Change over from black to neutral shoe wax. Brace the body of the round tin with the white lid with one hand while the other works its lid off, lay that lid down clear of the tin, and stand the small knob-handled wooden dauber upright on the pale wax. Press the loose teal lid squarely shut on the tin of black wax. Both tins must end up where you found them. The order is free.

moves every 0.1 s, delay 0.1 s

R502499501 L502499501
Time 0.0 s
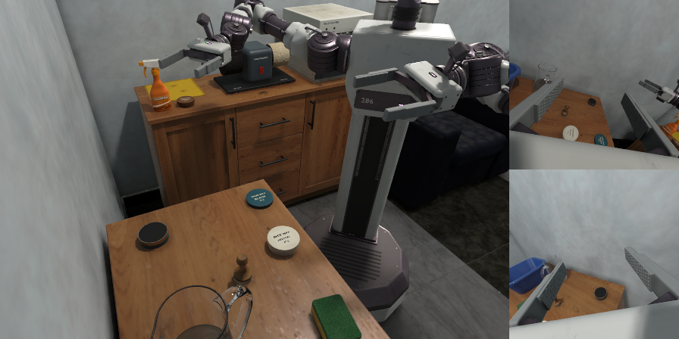C536 R453567447447507415415496553104e494558572 L552564393403507476475484596104e663595385

R502497501 L502497501
R501491501e499493499 L501492501e499494500
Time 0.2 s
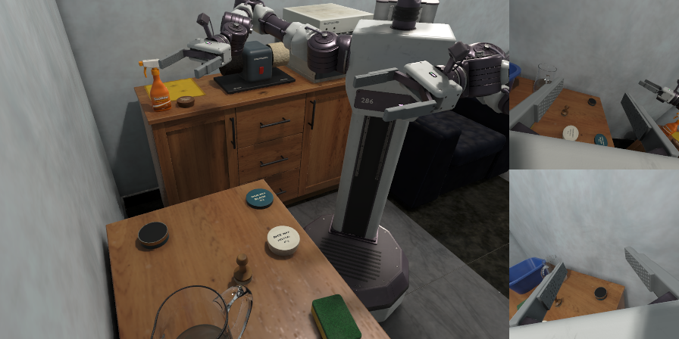C536 R453567447447507415415496553104e494558572 L552563393403507476475484596104e663595385

R501484501e498486499 L501485501e499487500
R501477501e498478499 L501477501e499480500
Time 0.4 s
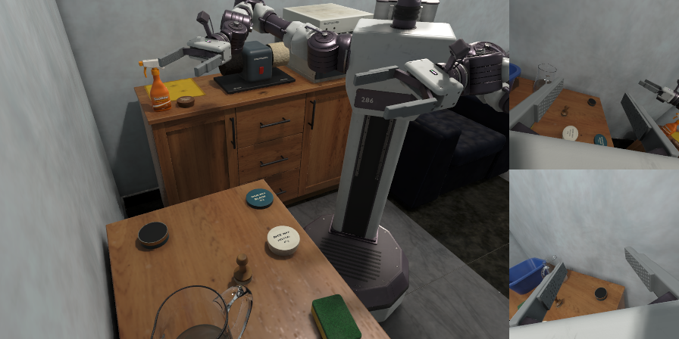C536 R453565447447507415415496553104e494557572 L552562393403507476475484596104e663593385

R502472500e499474498 L502472501e500474500
R502468500e499472498 L502469501e499470499
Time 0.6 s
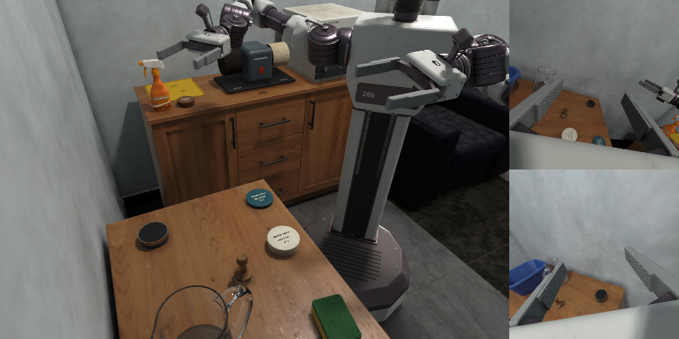C536 R453561447447507415415496553104e494553572 L552557393403507476475484596104e663589385

R502472501e499474498 L502472500e499473499
R502473501e499475499 L502474500e499475500
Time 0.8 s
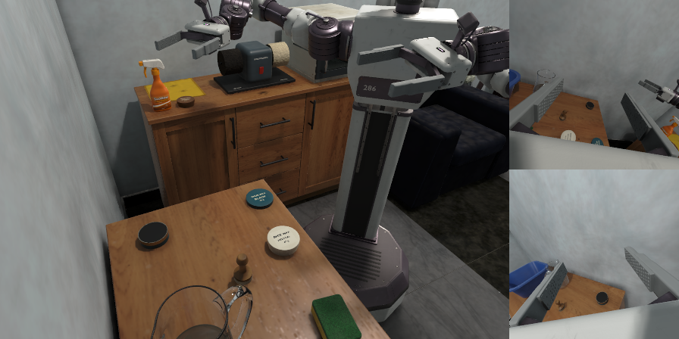C536 R453554447447507415415496553104e494547572 L552551393403507476475484596104e663583385

R501476501e499476499 L501476501e500478500
R501475501e499477499 L501475501e500478500
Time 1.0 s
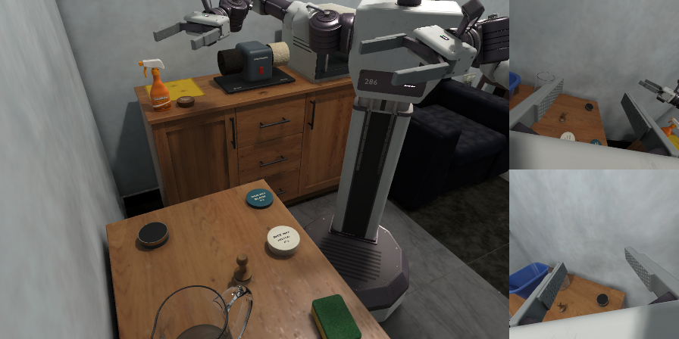C536 R453550447447507416415496553104e494542572 L552546392403507476475484596104e662578384

R501476501e499477499 L502476501e500478500
R502476501e499478499 L502477501e500479500
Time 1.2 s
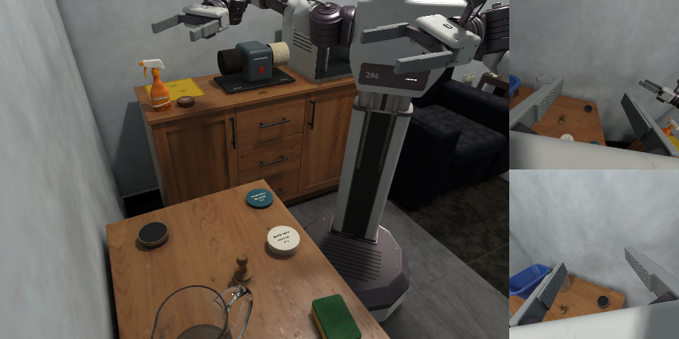C536 R453545447447507415415496553104e494537572 L552541393403507476475484596104e662573384

R502477500e498478498 L502477501e500479500
R502478500e498479499 L502478501e499481501
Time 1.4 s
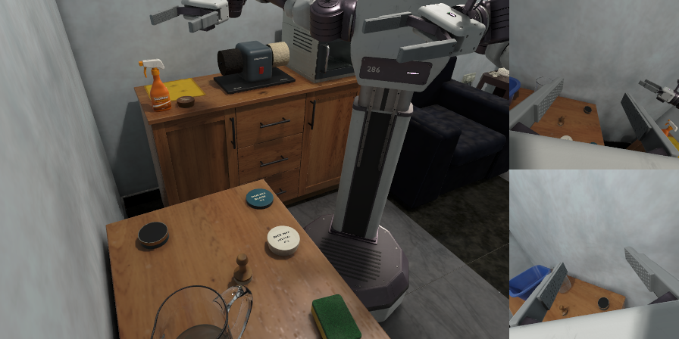C536 R453541447447507415415496553104e494533572 L552537393403507476475484596104e663569384

R502482501e497481499 L502482501e500485502
R502489501e498489499 L501490501e500493502
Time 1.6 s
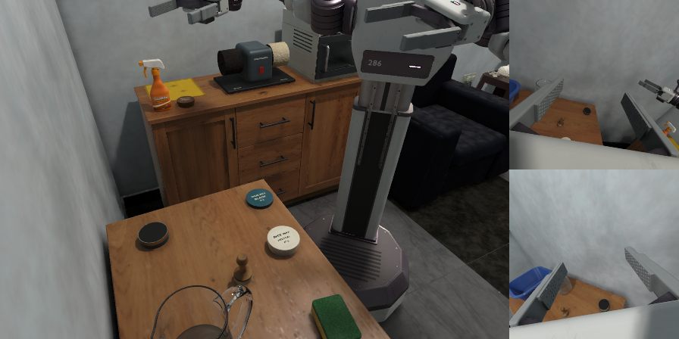C536 R453536447447507415415496553104e494528572 L552532393403507476475484596104e663564385

hold
hold
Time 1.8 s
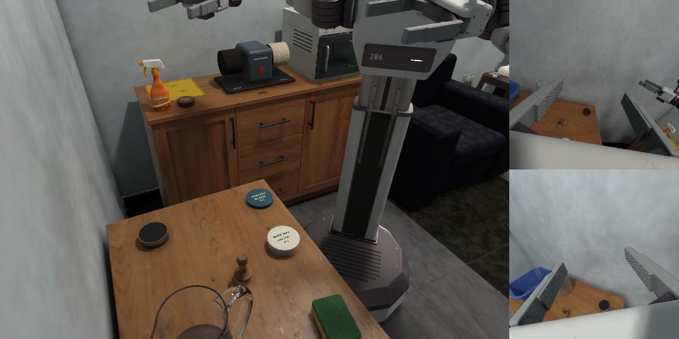C536 R453535447447507415415496553104e494525572 L552531393403507476475484596104e663562385

hold
L502498501
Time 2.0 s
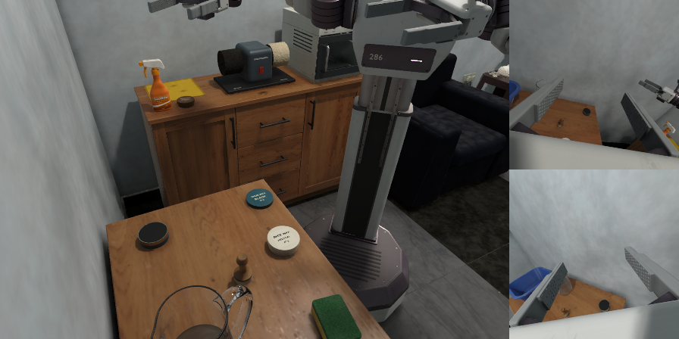C536 R453535447447507415415496553104e493526572 L552531392403507476475484596104e663562385

hold
hold
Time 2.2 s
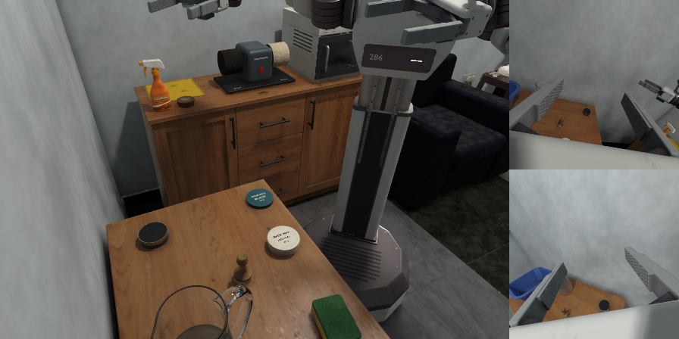C536 R453535447447507415415496553104e494526572 L552531393403507476475484596104e663562385

R502503499500500499500
R502512495501499496500
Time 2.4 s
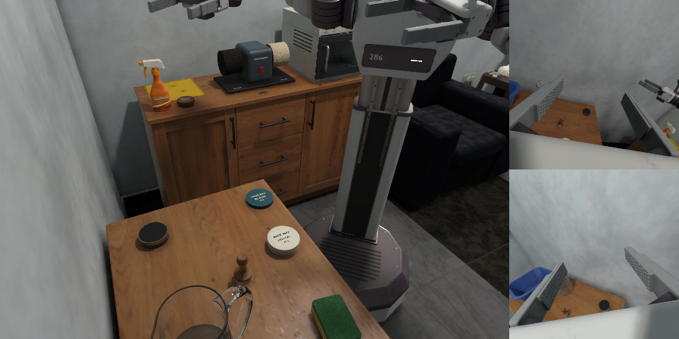C536 R453535447447507415415496553104e494526572 L552531393403507476475484596104e663562385

R504526490502498491500e487510488
R506540484503498486500e481514483
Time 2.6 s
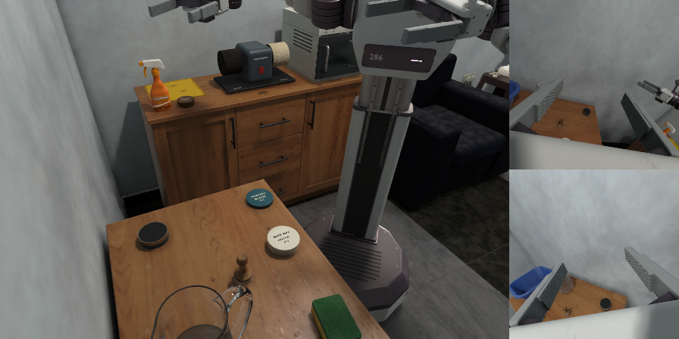C536 R453538445448510415415499552104e493526571 L552531393403507476475484596104e663562385

R511553478504497482500e476519478
R518565474506497479500e472520470
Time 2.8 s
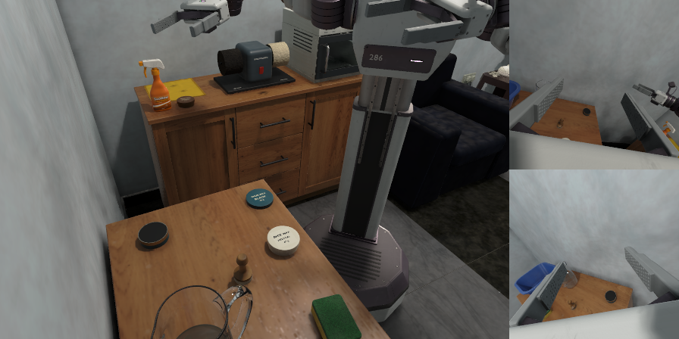C536 R454547442451517415414507551104e489529568 L552531393403507476475484596104e663562385

R527574471509496477500e469523462
R536581470512496475500e469524455
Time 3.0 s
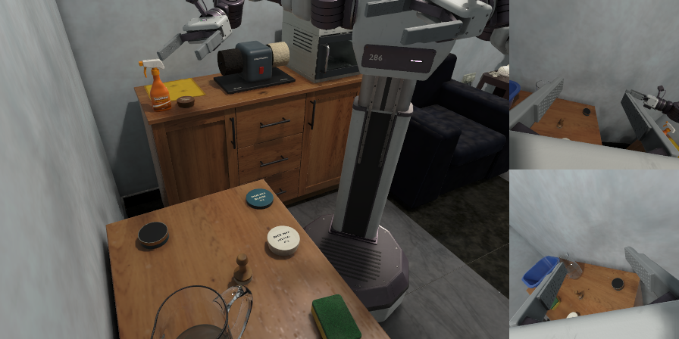C536 R458561436456527414415518549104e484533563 L552531393403507476475484596104e663562385

R545584472515495475500e469525448
R553585476517495477500e471523442
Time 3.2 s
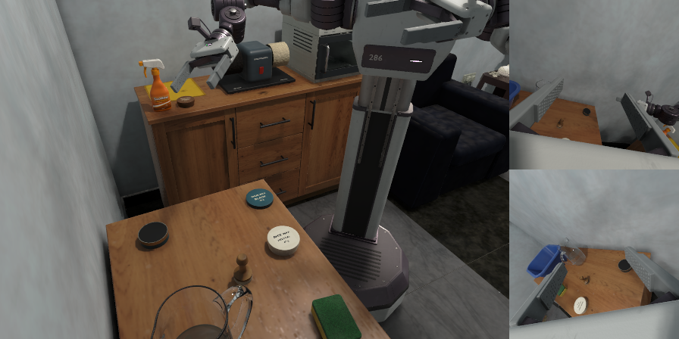C536 R465577430465541416417529549104e478537555 L552531393403507476475484596104e663562385

R558584482519495480500e475521436
R558580490521495484500e479517431
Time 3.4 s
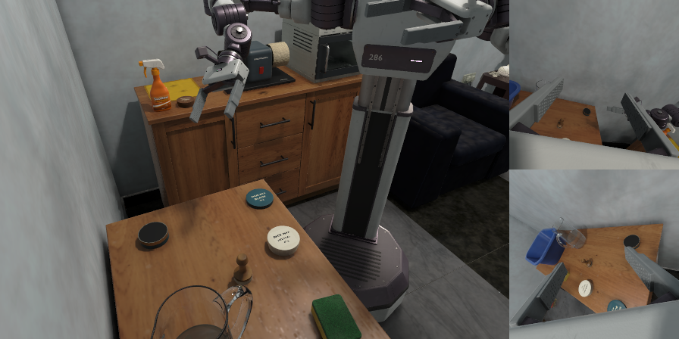C536 R475594425476556420421536549104e472542544 L552531393403507476475484596104e663562385

R556573499523495488500e484513429
R550564506523495492500e491508429
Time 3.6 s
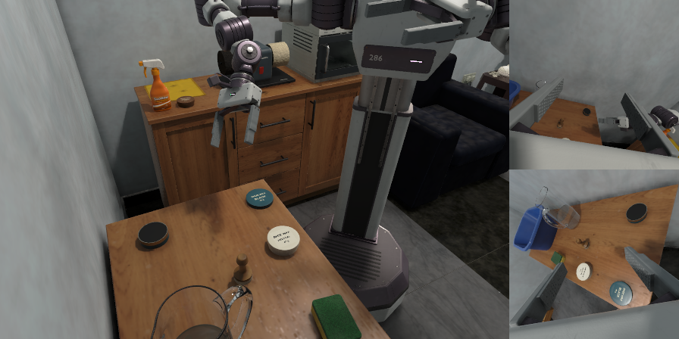C536 R486610423485568429423537552104e467546531 L552531392403507476475484596104e663562385

R542557512522496497500e495505430
R532547516521497501500e501502431
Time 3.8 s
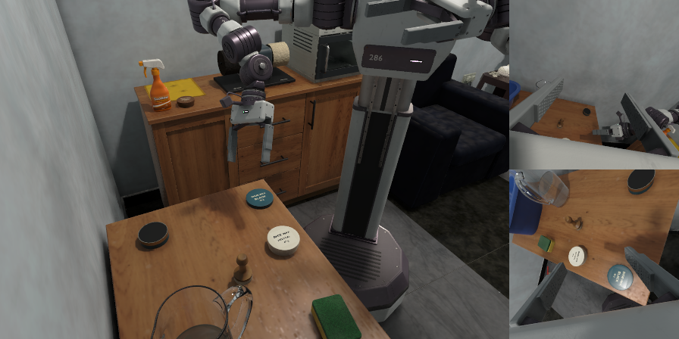C536 R496623424491579440423533555104e465548517 L552531392403507476475484596104e663562385

R522538517519497505500e505499435
R513528517516497507500e508497443
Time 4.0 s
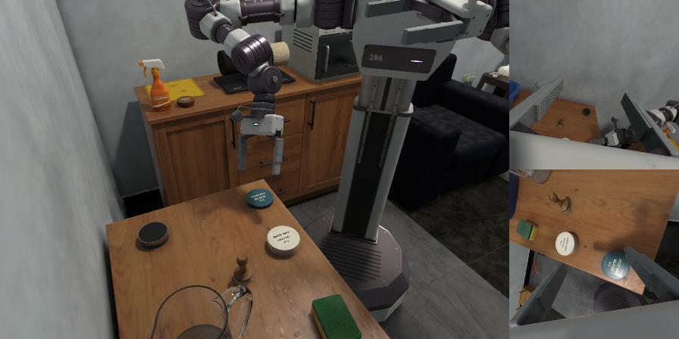C536 R502632427491587451421524557104e465548504 L552531392403507476475484596104e663562385

R506521515513497508500e509495451
R500515513510498508500e509493459
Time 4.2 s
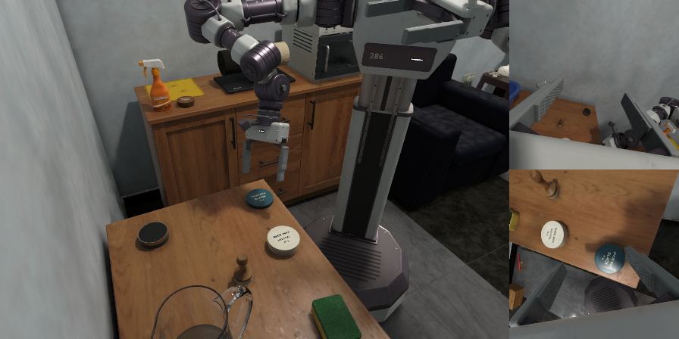C536 R504638430487591460419514557104e466548493 L552531392403507476475484596104e663562385

R497508509508499507500
R497505507506499506500
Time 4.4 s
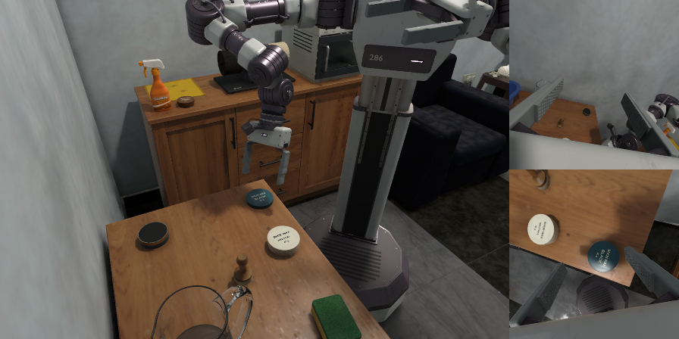C536 R503640433483592465418506557104e468547485 L552531392403507476475484596104e663562385

hold
R500501502
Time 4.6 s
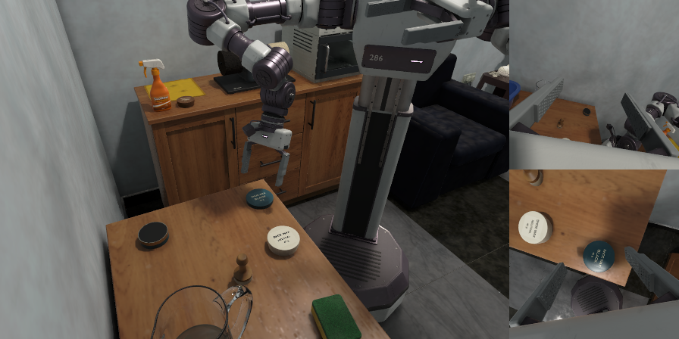C536 R502641433480593469417501556104e469546480 L552531392403507476475484596104e663562385

hold
R501499501500500501500
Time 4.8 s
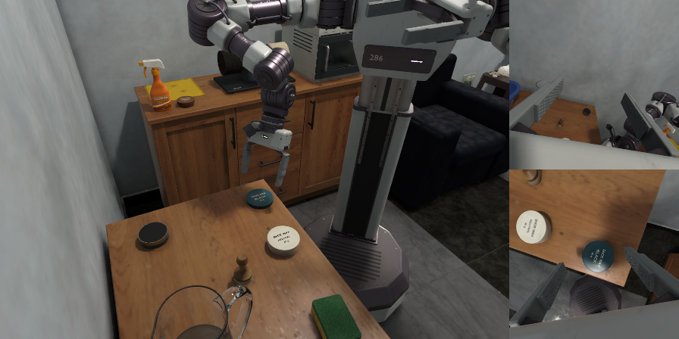C536 R502642434480593469417501556104e470546479 L552531392403507476475484596104e663562385

hold
hold
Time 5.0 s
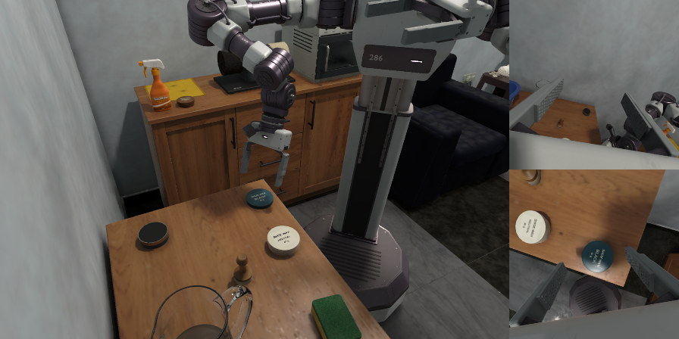C536 R502641434479593469417500556104e470546479 L552531393403507476475484596104e663562385

R499508500500500500497
R497518498500500500492
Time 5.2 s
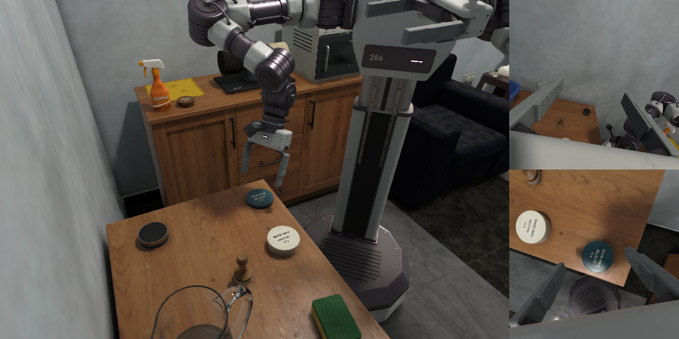C536 R502642433479593469417500556104e470546478 L552531392403507476475484596104e663562385

R495528497500501500500
R495530496e500517501
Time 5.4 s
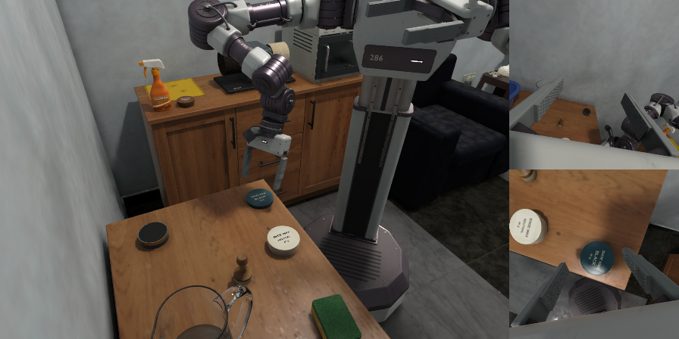C536 R501646433479593469417500556096e470548479 L552531393403507476475484596104e663562385

R496528497e500516502
R498522498
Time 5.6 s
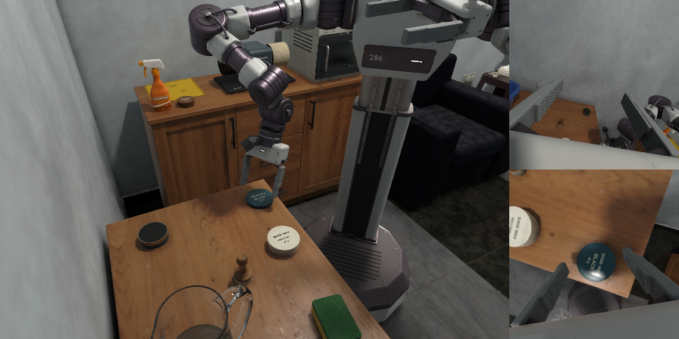C536 R500653432479593470418500557096e470552479 L552531393403507476475484596104e663562385

R500517500
R501513500500500500497
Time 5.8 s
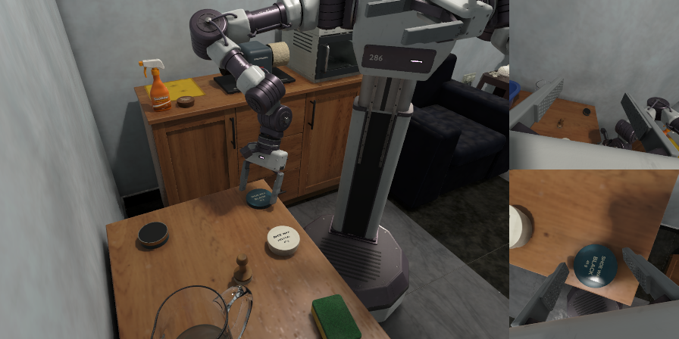C536 R499657432479593470418500557096e470555480 L552531392403507476475484596104e663562385

R501508500
hold
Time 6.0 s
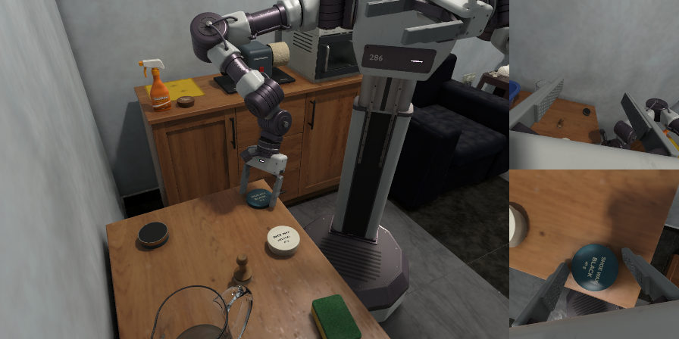C536 R499660432479593470418500557093e470557480 L552531393403507476475484596104e663562385

hold
R501498501499500500475
